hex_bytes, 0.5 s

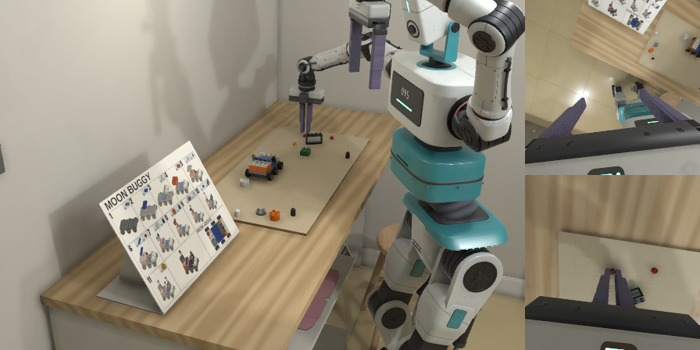R 170 884 2336, 0 100 0, 93 0 -37, 12. L 229 393 1387, 0 100 0, -19 0 98, 128. Base. Camera 923, 0 42 91, 100 0 0

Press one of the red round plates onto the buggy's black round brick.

7E47FC895800800800E7B800800800800800800000800800800
